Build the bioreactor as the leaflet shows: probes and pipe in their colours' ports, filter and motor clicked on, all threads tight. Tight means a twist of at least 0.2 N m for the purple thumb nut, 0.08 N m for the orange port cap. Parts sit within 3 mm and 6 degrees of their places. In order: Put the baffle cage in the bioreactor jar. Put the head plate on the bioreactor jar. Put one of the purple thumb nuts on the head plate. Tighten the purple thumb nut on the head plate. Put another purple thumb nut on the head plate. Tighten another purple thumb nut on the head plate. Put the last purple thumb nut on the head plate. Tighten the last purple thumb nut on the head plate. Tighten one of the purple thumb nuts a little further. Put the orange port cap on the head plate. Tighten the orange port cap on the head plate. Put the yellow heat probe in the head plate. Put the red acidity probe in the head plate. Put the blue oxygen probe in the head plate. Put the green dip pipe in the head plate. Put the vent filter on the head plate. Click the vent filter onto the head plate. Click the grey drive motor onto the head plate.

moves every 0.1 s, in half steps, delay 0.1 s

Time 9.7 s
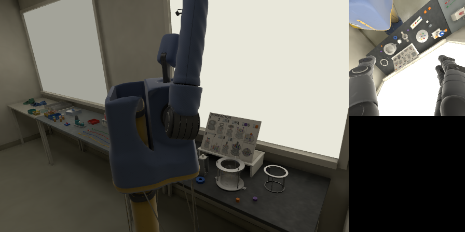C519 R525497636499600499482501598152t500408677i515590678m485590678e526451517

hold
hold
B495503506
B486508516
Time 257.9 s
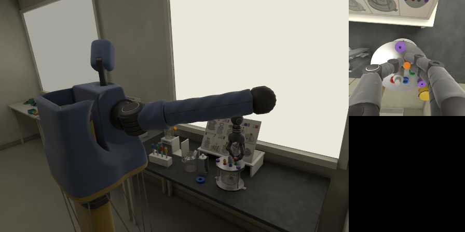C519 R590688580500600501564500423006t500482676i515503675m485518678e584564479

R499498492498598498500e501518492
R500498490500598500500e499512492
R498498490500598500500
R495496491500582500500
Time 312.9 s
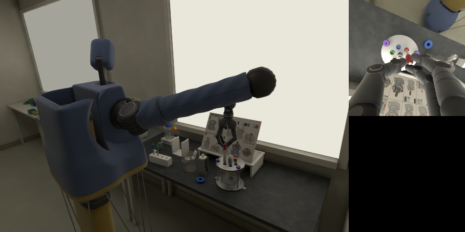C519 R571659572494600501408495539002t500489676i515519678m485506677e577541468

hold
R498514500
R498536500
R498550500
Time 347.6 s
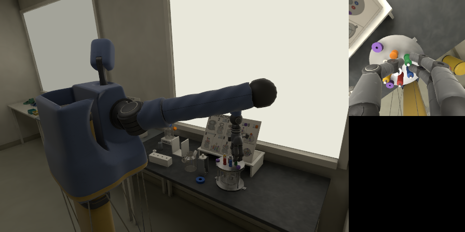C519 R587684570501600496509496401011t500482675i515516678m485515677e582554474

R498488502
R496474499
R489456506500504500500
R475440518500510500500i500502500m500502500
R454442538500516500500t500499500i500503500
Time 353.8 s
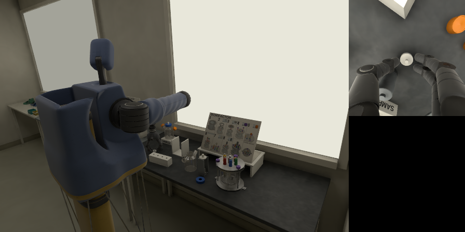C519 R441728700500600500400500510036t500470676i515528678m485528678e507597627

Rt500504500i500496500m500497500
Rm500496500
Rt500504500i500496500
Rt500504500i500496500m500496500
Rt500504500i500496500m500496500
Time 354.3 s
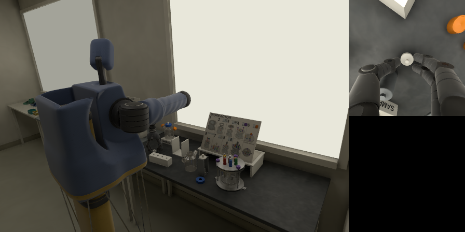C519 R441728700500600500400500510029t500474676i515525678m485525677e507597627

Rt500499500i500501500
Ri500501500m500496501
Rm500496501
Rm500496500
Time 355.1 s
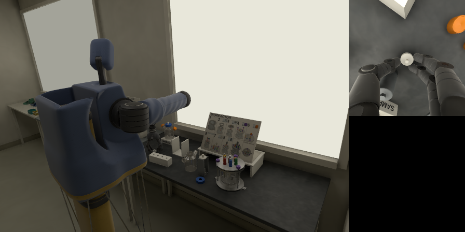C519 R441728700500600500400500510024t500473676i515525678m485514678e507597627

Rm500494500
Rm500494500
Rt500504499i500497499m500497498
Rt500511496i500491497m500493496
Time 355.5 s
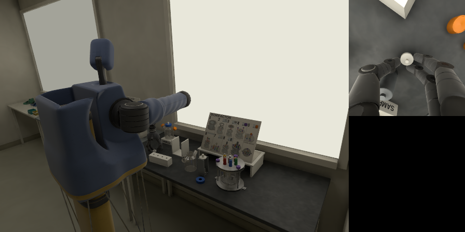C519 R441728700500600500400500510021t500473676i515525678m485509678e507597627

Rt500504500i500495500m500498500
Rt500502499i500496499m500498500
Rt500509497i500490497m500494498
Rt500517493i500485494m500489494
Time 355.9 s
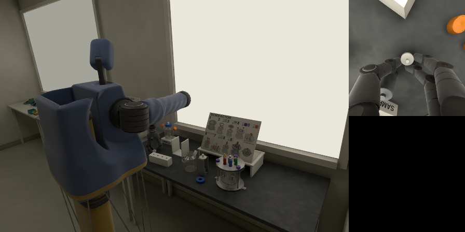C519 R441728700500600500400500510017t500476676i515524678m485506677e507597627

hold
R498494498t500516494i500483494m500493497e495496505
R501476496i500480493m500499501e504482501
R505458491500502500500i500479493m500502502e512472498
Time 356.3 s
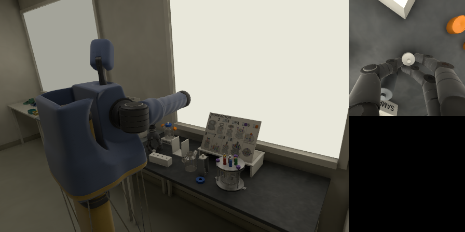C519 R441728700500600500400500510008t500480674i515526678m485496672e507597627

R525446471500504500500i500478493e541468482
R543446446500504500500e568466466
R561446428500504500500
R567448421500506500500
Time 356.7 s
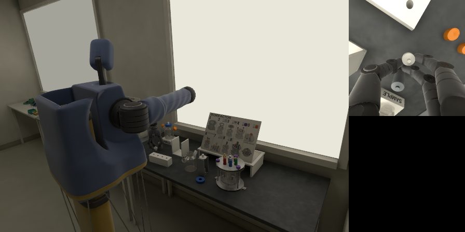C519 R447717693500600501401500512009t500480674i515526678m485497674e515589623

R569454417498506500500
R569456417498506502500
R571460420498506502500
R573460420498506500500i500477491m500502501e575462430
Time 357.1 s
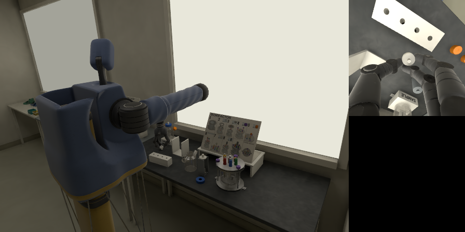C519 R463707676500600501401500516009t500480674i515526678m485497674e535582610

R573462420498506500500e574462426
R573462422498506500500e570466424
R574464424498506500500
R576468425496506499500
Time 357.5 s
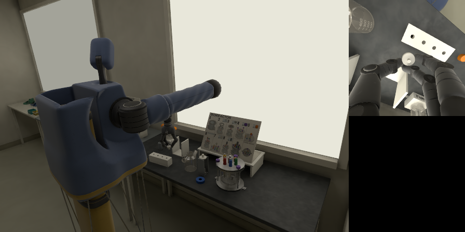C519 R481699657500600501402500521009t500480674i515526678m485498674e556573589

R578466425498506500500
R580464427498506500500e561472402
R580466427e555472401
R579466431498504500500i500477491m500502502e542450407
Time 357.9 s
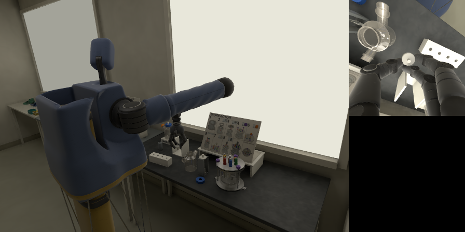C519 R497693643500600501403500525009t500480674i515526678m485498674e566569574

R579468433498506500500e534432410
R581468433498506500500e533446404
R583468434498506500500e536472394
R587470434498506500500e535484390
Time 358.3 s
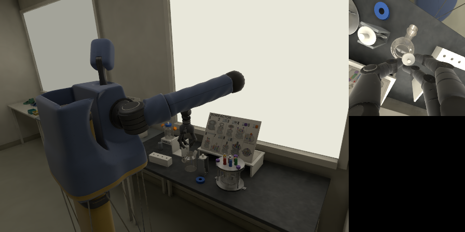C519 R518685626500600501404500529010t500480674i515526678m485499675e577556547

R587472436498506500500e528484393
R589470437498506500500e522484392
R586472440498506500500e518486397
R586472442500506500500e514490397
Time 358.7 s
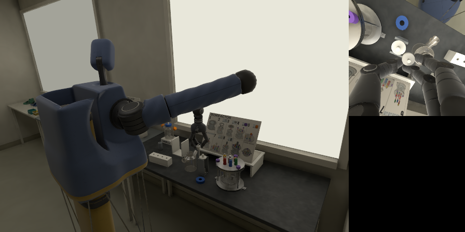C519 R537680613500600500406499533010t500480674i515526678m485499675e582552523

R590474441500506498500e509494400
R592476441498506498500e506496406
R594478441498506500500e504500410
R591480445500506500500e501504413
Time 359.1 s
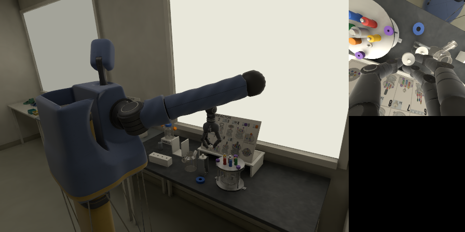C519 R555675602500600500407499537010t500480674i515526678m485499675e584551507

R584484450e499506429
R576488455498504498500t500513496i500476491m500502501e497502443
R564492463498504498500
R553498472498504498500
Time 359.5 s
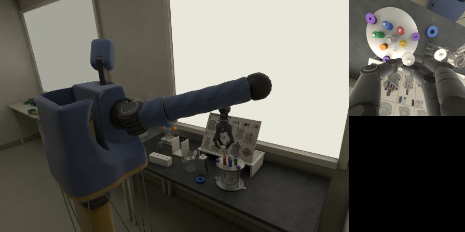C519 R574673591499600501408499540010t500480675i515525678m485499675e583551491

R536506479
R522512487500502498500
R509508493
hold
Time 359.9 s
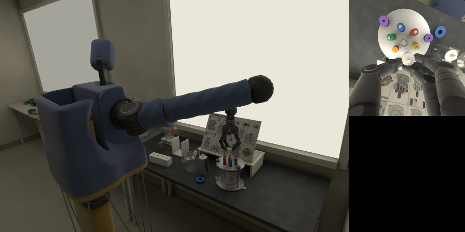C519 R582675587500600500409500542010t500480675i515525678m485499675e583553485

hold
hold
hold
hold
R493496503
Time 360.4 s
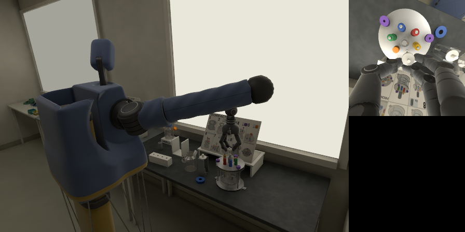C519 R582675587500600500409500542010t500480675i515525678m485499675e583553485

hold
hold
Ri500475490m500502501
hold
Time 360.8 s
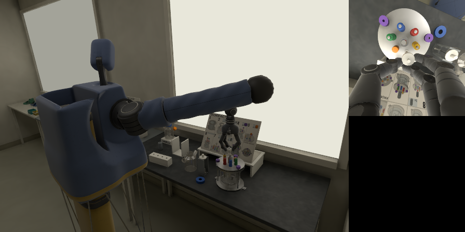C519 R581675587500600500409500542010t500480675i515525678m485499675e583553485

R498498500
R500502500497500504500
R500506502497500506500
R500508502497500506500
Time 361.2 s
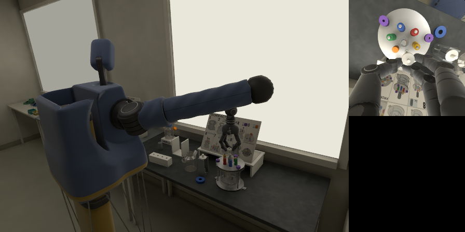C519 R582675587499600500409499542010t500480675i515525678m485499676e583553486

R502508502497500506500
R500508502497500506500
R500508500497500504500
R498508500
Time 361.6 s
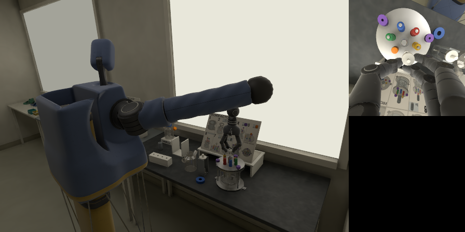C519 R582677588495600498409496542010t500480675i515525678m485499676e584554488

R498508500
R498508500
R498508500t500514494m500503501e501502506
R498508502
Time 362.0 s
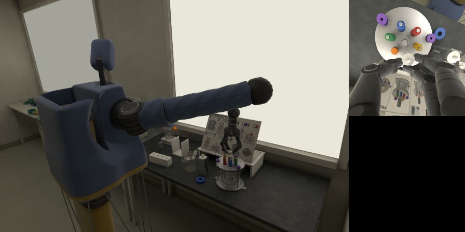C519 R583680588494600497409496542010t500480675i515525678m485499676e584555489

R498508502
R496510499
R498508500
R498508500
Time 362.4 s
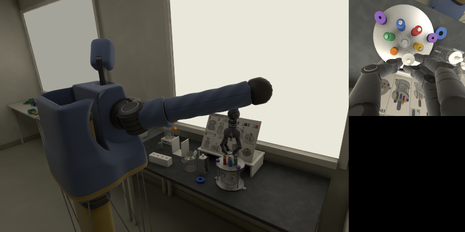C519 R583683588494600497409496542010t500480675i515525678m485500676e584556490

R496506499
R496506499
R496506499
R498506500
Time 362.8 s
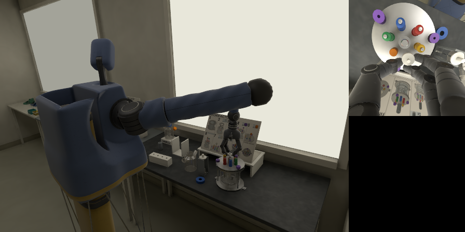C519 R583685588494600497409496542011t500480675i515525678m485500676e585557490

R498506500
R496504499
R496502501
R498502502
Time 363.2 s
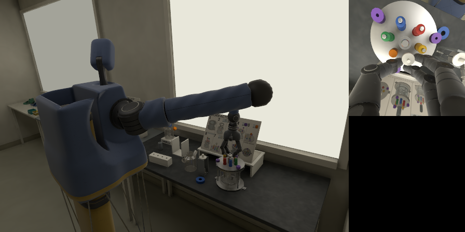C519 R583687588494600497409496542011t500480675i515525678m485500676e585558490

R498502500
R496502499
R496504499
R498496500
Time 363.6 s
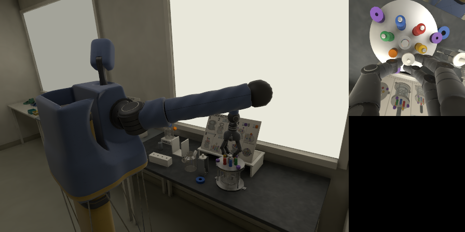C519 R583687588494600497409496542011t500480675i515525678m485501676e585559491

hold
R496498499
hold
hold
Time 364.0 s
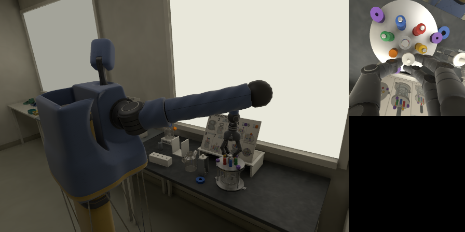C519 R583687588494600497409496542011t500480675i515525678m485501676e585559490

hold
Rt500510496i500480492m500501501
Rt500504499i500492498
Rt500499500i500501500m500501500
Rt500498500i500502500m500502500
Rt500497500i500503500m500504500
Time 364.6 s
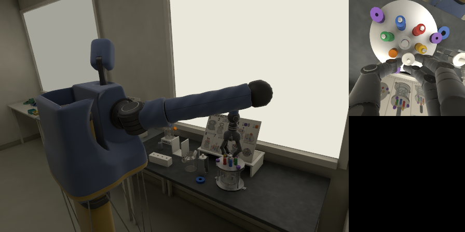C519 R583687588494600497409496542013t500478675i515527678m485501676e585559490

Rt500496500i500503500m500506500
Rt500493501i500505500m500518502
Rt500496501i500503500m500527501
Rt500499501i500499500m500527501
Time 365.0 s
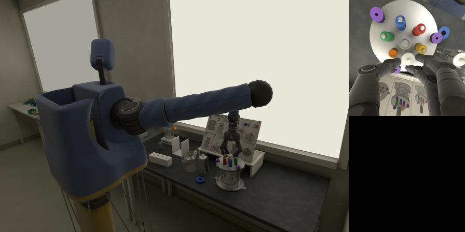C519 R583687588494600497409496542029t500472676i515532678m485516677e585559490

Ri500496500m500512501
Ri500494500m500502501
R498486502i500496500m500496501
R498474502t500499500
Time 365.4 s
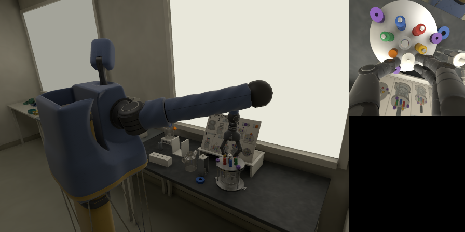C519 R583687588494600497409496542032t500473676i515527678m485528678e585559490

R496466499
R496466499500504500500
R495474493501532496500
R494484485501566492500e497506463
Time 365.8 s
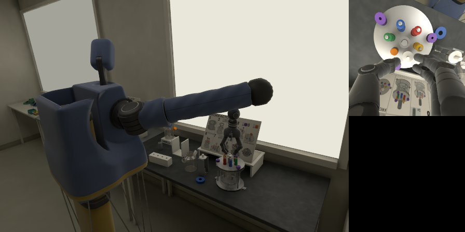C519 R583681588494600498411496545031t500472677i515526678m485526678e584557489

R491488478501584490500e497512463
R493488481501584490500e498512471
R493492491501556494500
R494496497
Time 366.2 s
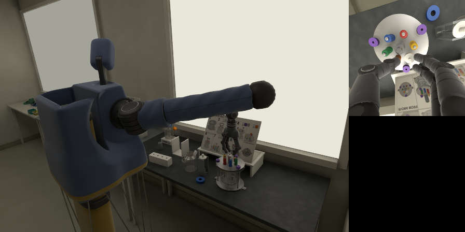C519 R582679584500600501450499587031t500472677i515526678m485526678e584558482

hold
hold
hold
hold
R498496498
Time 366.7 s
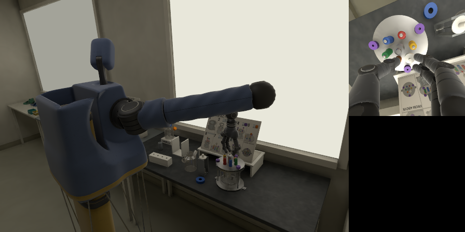C519 R582679584500600501453500588031t500472677i515526678m485526678e584558481

hold
hold
hold
Rt500505500i500495500m500495500
hold
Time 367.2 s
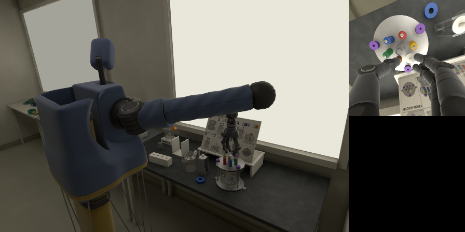C519 R582679583500600501453500588031t500472677i515526678m485526678e584558481

Rt500505500i500495500m500494500
Rt500505500i500495500m500494500
Rt500505500i500495500m500494500
Rt500505500i500495500m500494500
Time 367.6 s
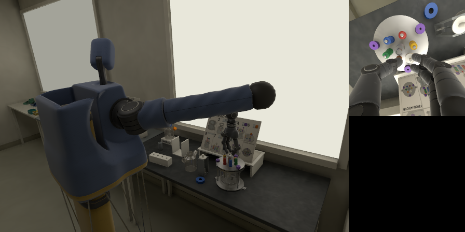C519 R582679583500600501453500588018t500479676i515520678m485519678e584558481

Rt500505500i500494500m500494500
Rt500505500i500495500m500494500
Rt500505500i500494500m500494500
Rt500505500i500494500m500494500
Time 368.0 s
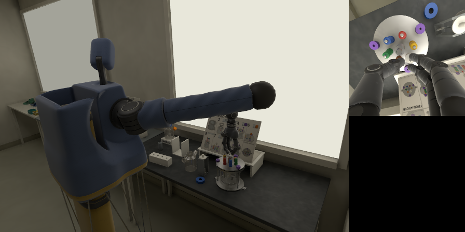C519 R582679583500600501453500588004t500486676i515513678m485511678e584558481

Rt500505500i500494500
Rt500505500
R496500499t500505498i500495498m500495498
R496506501t500514493i500488494m500488494
